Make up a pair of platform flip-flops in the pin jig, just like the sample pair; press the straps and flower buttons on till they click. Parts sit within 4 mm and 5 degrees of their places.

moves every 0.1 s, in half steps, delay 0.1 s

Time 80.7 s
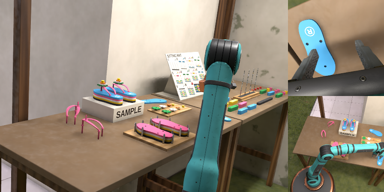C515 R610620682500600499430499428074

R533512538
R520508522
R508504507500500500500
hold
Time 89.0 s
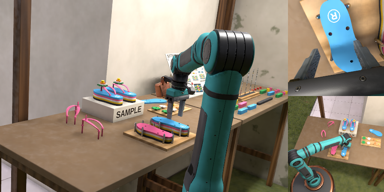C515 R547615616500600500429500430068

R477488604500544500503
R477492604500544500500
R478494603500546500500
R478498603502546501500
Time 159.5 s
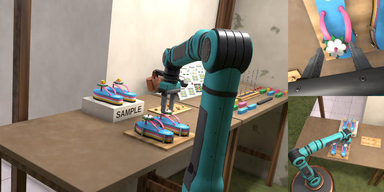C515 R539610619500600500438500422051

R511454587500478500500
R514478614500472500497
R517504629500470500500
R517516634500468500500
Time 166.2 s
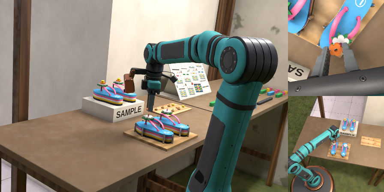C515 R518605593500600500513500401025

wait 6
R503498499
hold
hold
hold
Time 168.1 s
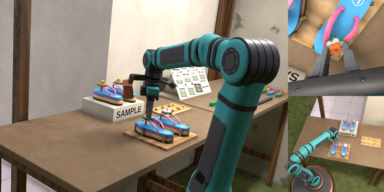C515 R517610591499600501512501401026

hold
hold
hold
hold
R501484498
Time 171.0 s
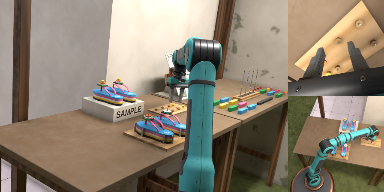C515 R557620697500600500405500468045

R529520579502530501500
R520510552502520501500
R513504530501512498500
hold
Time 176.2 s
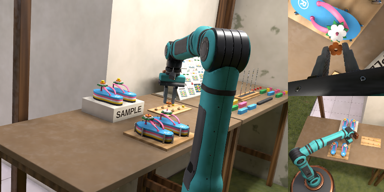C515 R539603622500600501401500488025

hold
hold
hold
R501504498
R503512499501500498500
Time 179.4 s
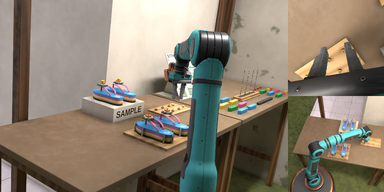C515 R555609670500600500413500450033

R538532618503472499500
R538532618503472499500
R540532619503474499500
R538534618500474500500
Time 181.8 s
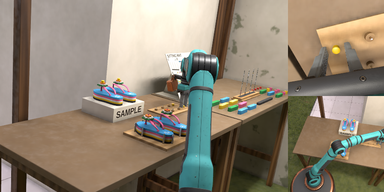C515 R571631718500600500439500421033

R501498498
hold
hold
hold
hold
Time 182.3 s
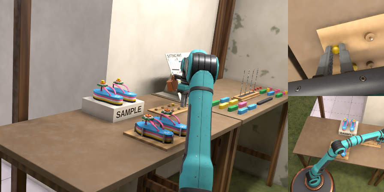C515 R571631719500600500439500421014

hold
R498484495
R494468487
R483450460
R470440430
R460438400
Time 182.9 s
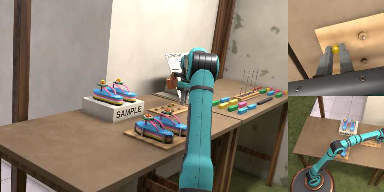C515 R569627715500600500439500421014

R454442386
R451452378500500500500
R448458375
R446462374
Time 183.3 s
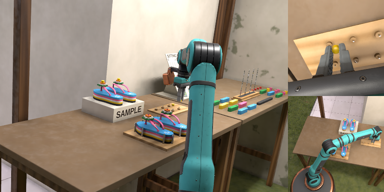C515 R561617696500600500439500421014

R446464372
R446468372
R446468372
R446470372
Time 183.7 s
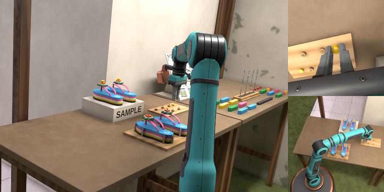C515 R552612673500600500439501421014

R446472372
R447476370
R447476370
R447478370
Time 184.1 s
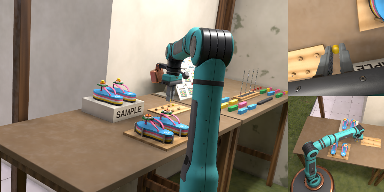C515 R542607651500600501439501421014

R445480370
R445482370
R445484370
R446486372
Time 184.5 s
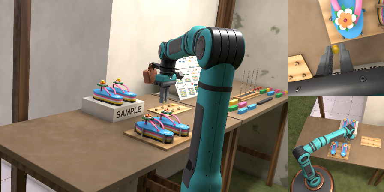C515 R533604629500600500439501421014

R446488372
R446492372
R448496375
R456502393
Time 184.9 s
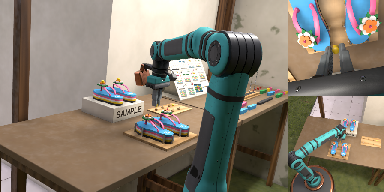C515 R522603603501600501439501421014

R465504415
R477506445
R486504467
R495502485
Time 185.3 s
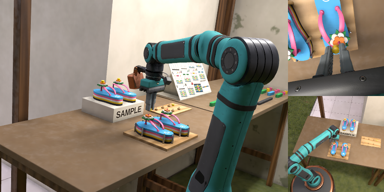C515 R518604592500600500439500421014

hold
R501498498
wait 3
R501498498
hold
R503498499
hold
hold
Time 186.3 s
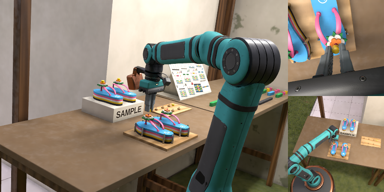C515 R517605591500600500439500421014

hold
R500506500
R500512500
R500520500
R501520498
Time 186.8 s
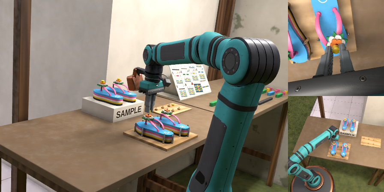C515 R517606591500600500439500421014

R501520498
R501516498
R501512498
R501514498
hold
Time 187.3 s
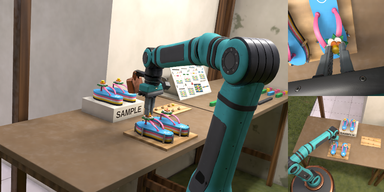C515 R517609591500600500439500421014

hold
R503506499
R503500499
R501494498
R501490498
hold
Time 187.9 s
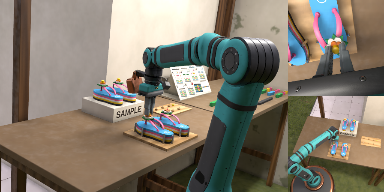C515 R517608591500600500439500421014

hold
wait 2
R501500498
R501502498
R501504498
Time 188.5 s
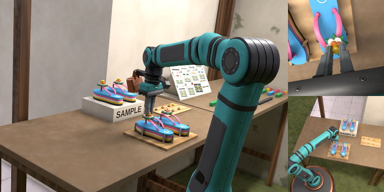C515 R517608591500600500439500421014

R500502500
hold
R502500501500500500513
hold
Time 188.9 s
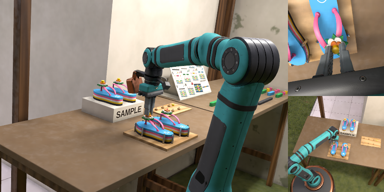C515 R517608591500600500439500421014

hold
R501498498
hold
hold
R501484498
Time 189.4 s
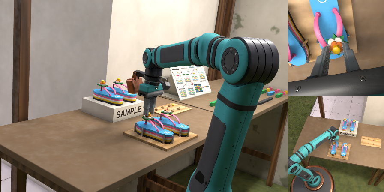C515 R517609591500600500439500421027

R501468503
R509452527
R520450556
R530462594
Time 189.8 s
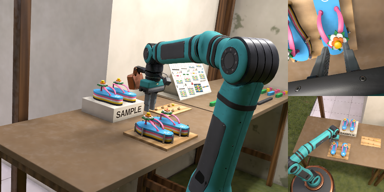C515 R518603594500600500439500421027

R535482615
R539500627
R541510628502500501497
R541516628502500501497
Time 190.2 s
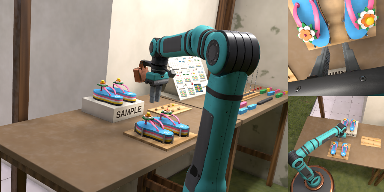C515 R524600614500600500439499421027

R541518628
R540522629501500498500
R540522629
R541524628
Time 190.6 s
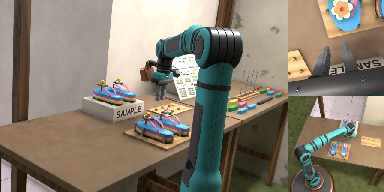C515 R531604637499600500439499421024

R541524628
R539526627
R539526627
R537528626
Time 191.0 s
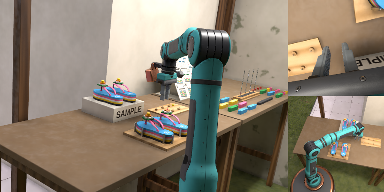C515 R539609663499600499439499421024

R540528625
R537528626
R538528624
R537528626
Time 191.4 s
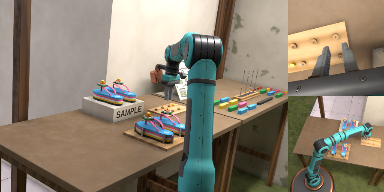C515 R545614682499600499439499421024

R538528624
R540528625
R539528622
R531524607
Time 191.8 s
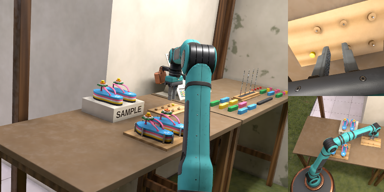C515 R552619705499600499439499421024

R526520588
R518510557
R511504534
hold
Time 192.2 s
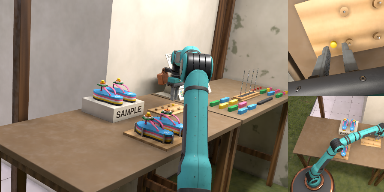C515 R556623720500600499439499421024

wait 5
R499496497
hold
hold
R497508497
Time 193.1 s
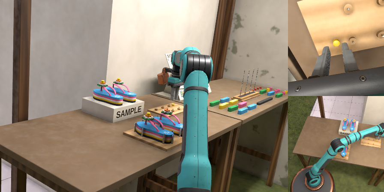C515 R557623721500600500439500421024

R497522497
R497534497
R499536497
R499526497
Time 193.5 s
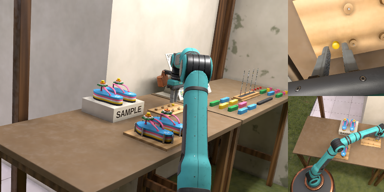C515 R556628721500600500439500421024

R499516497
hold
hold
hold
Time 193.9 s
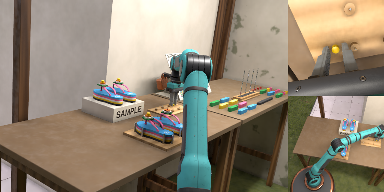C515 R556631721500600500439500421024

R501496498500500500476
hold
hold
hold
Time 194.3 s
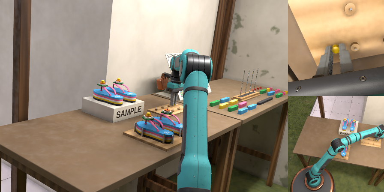C515 R556631721500600500439500421014

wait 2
R499484496
R498470493
R496448471
R490434445
R485430412
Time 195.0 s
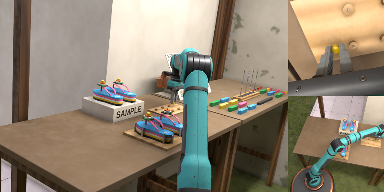C515 R556627720500600500439500421014

R479436393
R478448379
R477454375
R478460373
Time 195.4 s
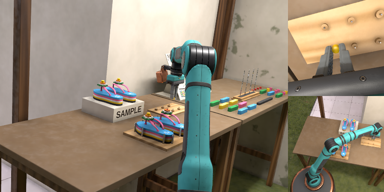C515 R553617703500600500439500421014

R478462373
R476466372
R477468370
R477470370
